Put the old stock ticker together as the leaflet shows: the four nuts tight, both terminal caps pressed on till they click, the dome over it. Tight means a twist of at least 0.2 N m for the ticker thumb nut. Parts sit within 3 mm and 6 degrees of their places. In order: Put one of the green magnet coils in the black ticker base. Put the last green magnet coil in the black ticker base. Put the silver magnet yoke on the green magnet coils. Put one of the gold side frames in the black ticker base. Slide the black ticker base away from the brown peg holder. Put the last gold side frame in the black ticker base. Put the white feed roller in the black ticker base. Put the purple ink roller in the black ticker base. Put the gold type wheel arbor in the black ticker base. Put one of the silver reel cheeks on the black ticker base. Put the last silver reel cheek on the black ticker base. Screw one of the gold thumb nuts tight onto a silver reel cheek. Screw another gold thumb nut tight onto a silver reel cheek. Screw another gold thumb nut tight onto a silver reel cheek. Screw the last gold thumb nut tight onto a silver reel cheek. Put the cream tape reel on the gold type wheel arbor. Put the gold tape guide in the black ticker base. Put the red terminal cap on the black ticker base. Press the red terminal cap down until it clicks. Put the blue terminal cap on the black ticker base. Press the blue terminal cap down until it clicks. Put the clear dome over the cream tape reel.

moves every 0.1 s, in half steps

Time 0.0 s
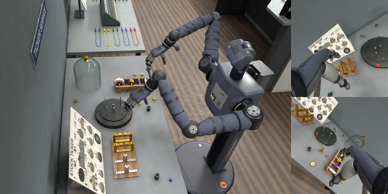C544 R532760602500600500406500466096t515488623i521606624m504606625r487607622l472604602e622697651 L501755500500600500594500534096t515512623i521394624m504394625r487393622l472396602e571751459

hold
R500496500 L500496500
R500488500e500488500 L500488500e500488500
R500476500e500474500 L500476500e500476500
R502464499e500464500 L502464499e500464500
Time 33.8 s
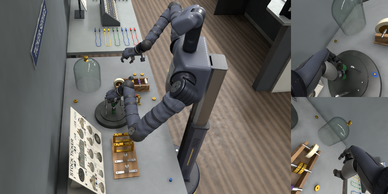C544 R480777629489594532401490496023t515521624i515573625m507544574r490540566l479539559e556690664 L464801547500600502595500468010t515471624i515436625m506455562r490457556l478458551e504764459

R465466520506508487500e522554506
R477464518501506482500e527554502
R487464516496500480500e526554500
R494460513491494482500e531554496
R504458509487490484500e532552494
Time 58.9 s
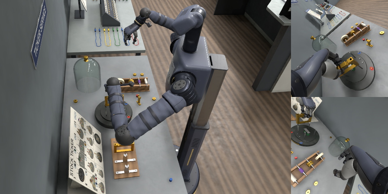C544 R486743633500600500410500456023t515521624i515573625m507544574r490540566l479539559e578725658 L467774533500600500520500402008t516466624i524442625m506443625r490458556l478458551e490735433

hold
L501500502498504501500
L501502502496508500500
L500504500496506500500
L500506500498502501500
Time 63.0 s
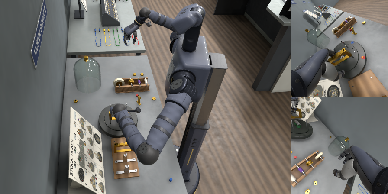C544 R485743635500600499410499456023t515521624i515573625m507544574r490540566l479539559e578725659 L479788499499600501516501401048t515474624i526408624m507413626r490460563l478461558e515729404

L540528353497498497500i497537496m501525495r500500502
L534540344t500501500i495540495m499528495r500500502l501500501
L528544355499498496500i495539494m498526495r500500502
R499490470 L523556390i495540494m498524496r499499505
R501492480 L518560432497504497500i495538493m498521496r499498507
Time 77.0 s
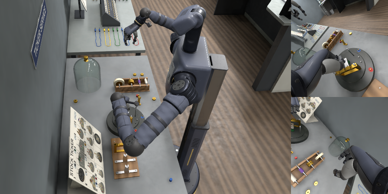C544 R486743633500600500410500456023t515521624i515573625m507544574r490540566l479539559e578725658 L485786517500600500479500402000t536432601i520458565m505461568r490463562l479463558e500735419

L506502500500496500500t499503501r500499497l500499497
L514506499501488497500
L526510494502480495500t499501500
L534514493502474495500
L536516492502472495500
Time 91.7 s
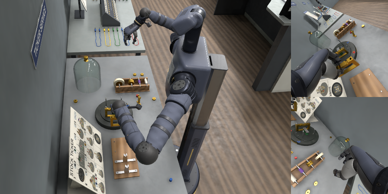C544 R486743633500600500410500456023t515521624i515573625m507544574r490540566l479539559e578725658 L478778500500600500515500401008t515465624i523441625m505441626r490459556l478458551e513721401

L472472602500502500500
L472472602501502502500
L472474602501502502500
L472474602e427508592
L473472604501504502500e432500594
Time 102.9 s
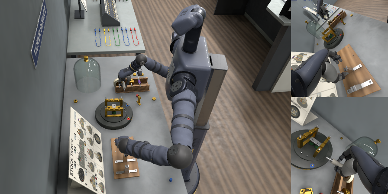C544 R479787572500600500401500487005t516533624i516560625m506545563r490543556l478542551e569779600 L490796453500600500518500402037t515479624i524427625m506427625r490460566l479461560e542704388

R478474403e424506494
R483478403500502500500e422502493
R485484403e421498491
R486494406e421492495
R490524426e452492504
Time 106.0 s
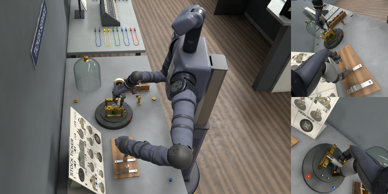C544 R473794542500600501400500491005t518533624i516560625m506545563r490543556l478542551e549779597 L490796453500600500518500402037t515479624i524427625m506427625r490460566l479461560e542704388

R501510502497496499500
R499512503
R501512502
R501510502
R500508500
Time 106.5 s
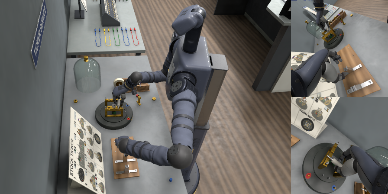C544 R473796542500600499401500489004t518533624i516560625m506545563r490543556l478542551e550779599 L490796453500600500518500402037t515479624i524427625m506427625r490460566l479461560e542704388

Rt500517495
hold
hold
R500500500
R500492500
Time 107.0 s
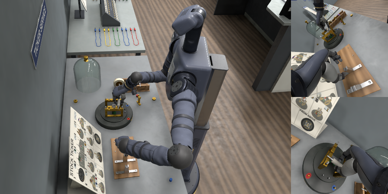C544 R474796542500600499401500489004t518533624i516560625m506545563r490543556l478542551e550779598 L490796453500600500518500402037t515479624i524427625m506427625r490460566l479461560e542704388

R500488500
R500486500
R501490502t500517494
hold
hold
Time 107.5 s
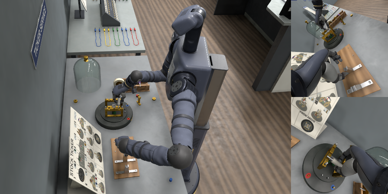C544 R474794542500600499401500489005t517533624i516560625m506545563r490543556l478542551e549779598 L490796453500600500518500402037t515479624i524427625m506427625r490460566l479461560e542704388

hold
R500500500500498500500
R500502500500494500500
R499504498502492499500t499517494i503483494
R500506500503490501500
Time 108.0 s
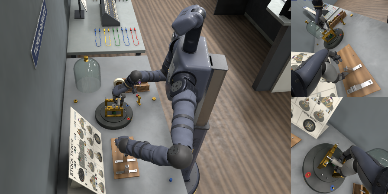C544 R473795542501600500401501484004t516533624i516560625m506545563r490543556l478542551e549778599 L490796453500600500518500402037t515479624i524427625m506427625r490460566l479461560e542704388

R500508500503490501500
R500510500
R500510500
R502510499
R502510499
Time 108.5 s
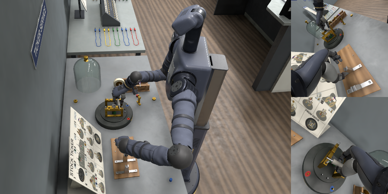C544 R473797542500600501402500481004t514533624i516560625m506545563r490543556l478542551e549778601 L490796453500600500518500402037t515479624i524427625m506427625r490460566l479461560e542704388

hold
Rt503516495
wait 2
R500500500
R500494500
R500488500
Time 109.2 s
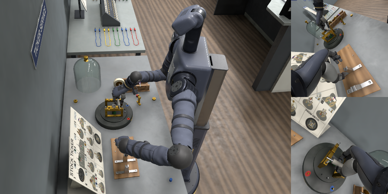C544 R473796542500600501402500481004t515533624i516560626m506545563r490543556l478542551e549778600 L490796453500600500518500402037t515479624i524427625m506427625r490460566l479461560e542704388

R500486500
R500490500
hold
hold
hold
R500502500497502499500
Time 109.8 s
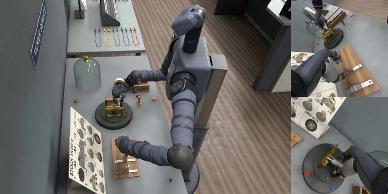C544 R473794542500600501402500481004t515533624i516560626m506545563r490543556l478542551e548778600 L490796453500600500518500402037t515479624i524427625m506427625r490460566l479461560e542704388

R502502499496506500500
R502504499494510500500
R500504500491512499500t503516495
R501508502493510499500
R501510502
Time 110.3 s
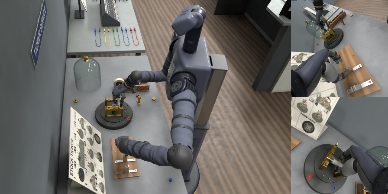C544 R474796542501600495401500489004t515533624i516560626m506545563r490543556l478542551e551779598 L490796453500600500518500402037t515479624i524427625m506427625r490460566l479461560e542704388

R500510500
R500512500500502500500
R500512500
hold
R500506500
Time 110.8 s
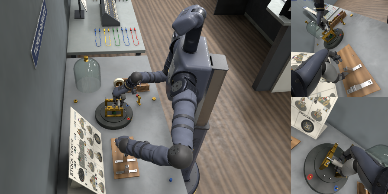C544 R474797542500600495400500490004t516532624i516559625m506545563r490543556l478542551e552779598 L490796453500600500518500402037t515479624i524427625m506427625r490460566l479461560e542704388

hold
Rt503518494i502485494
R500502500
R500494500
R500488500
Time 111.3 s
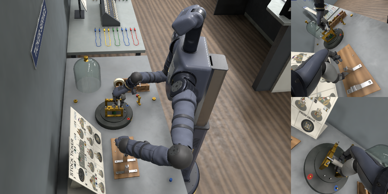C544 R474797542501600495400500490004t516533624i516559625m506545563r490543556l478542551e552779598 L490796453500600500518500402037t515479624i524427625m506427625r490460566l479461560e542704388

R498484501
R500486500
hold
hold
hold
hold
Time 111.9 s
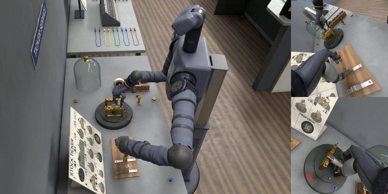C544 R474795542501600495400500490004t516533624i516559625m506545563r490543556l478542551e551779598 L490796453500600500518500402037t515479624i524427625m506427625r490460566l479461560e542704388

R500500500503496501500
R500502500507494501500
R500504500509494501500
R500506500509494501500
R500508500
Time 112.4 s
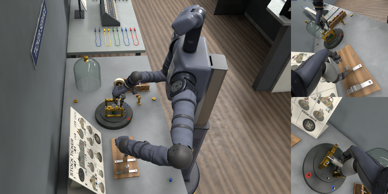C544 R473796542500600501401500486004t516533624i516559625m506545563r490543556l478542551e550779598 L490796453500600500518500402037t515479624i524427625m506427625r490460566l479461560e542704388

R500510500503498501500e497498508
R500510500
R501510502
hold
hold
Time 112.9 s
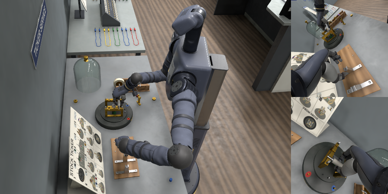C544 R474798542500600502401500485004t517533624i516558625m506545563r490543556l478542551e550778600 L490796453500600500518500402037t515479624i524427625m506427625r490460566l479461560e542704388

hold
R500500500
hold
R500502500
R500504500t501513496i502489496
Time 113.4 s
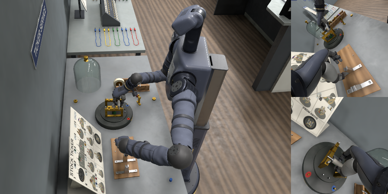C544 R474798542500600502401500485004t517533624i516558625m506545563r490543556l478542551e550778600 L490796453500600500518500402037t515479624i524427625m506427625r490460566l479461560e542704388

R500504500t500505499i500496499
Rt500499500i500501500
Rt500498500i500502500
Rt500497500i500503500
Rt500496500i499504500
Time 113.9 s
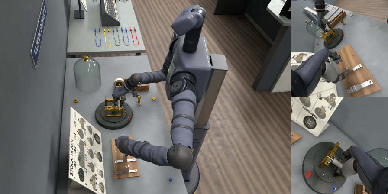C544 R473799542500600502401500485008t516530624i516562625m506545563r490543556l478542551e550778600 L490796453500600500518500402037t515479624i524427625m506427625r490460566l479461560e542704388

Rt499495500i499506500m500498503r500498504l500499504
Ri499505500m500499503l500499503
Ri500504500m500499507r500498507l501498506
Rm500500504r500500504l501499503
R500496500r500500504l500500503
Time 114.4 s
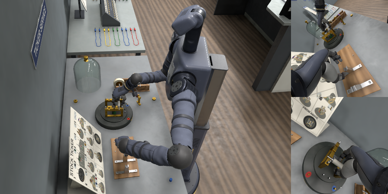C544 R474799542500600502401500485015t516526624i515568625m506543569r490541563l478540557e550778600 L490796453500600500518500402037t515479624i524427625m506427625r490460566l479461560e542704388

R500482500m500500502r500500502l500500502
R501466502t500499500i500501500r500500502
R505448513m500500502r500500502
R511438528m500500502l501500501
R526460559m500500502r500499501
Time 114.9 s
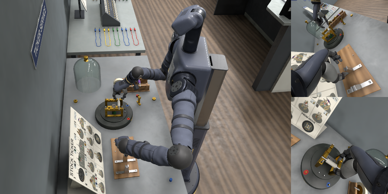C544 R475788545500600502401500485016t515525624i515570625m506543571r490541565l478539559e547778600 L490796453500600500518500402037t515479624i524427625m506427625r490460566l479461560e542704388

R538488588499502498500m500500502
R545502601m500500502
R545504602
R545504602500500500500
R544504599m500501501
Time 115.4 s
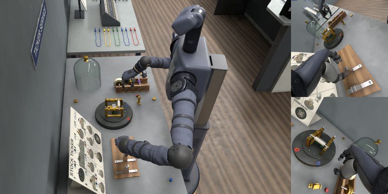C544 R488787574500600501401500486016t515525624i515570625m506543573r490540566l479539559e566770623 L490796453500600500518500402037t515479624i524427625m506427625r490460566l479461560e542704388

R544504599
R543504601497502499500
R545504601
R544504599500500500500
R542514595
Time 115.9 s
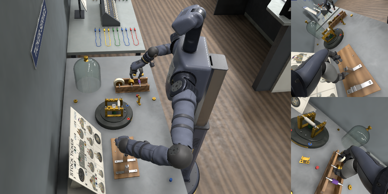C544 R500788601500600500401500486017t515525624i515570625m506544574r490540566l479539559e591743645 L490796453500600500518500402037t515479624i524427625m506427625r490460566l479461560e542704388

R540528589
R530554570
R520572546
R509564522
R503542507
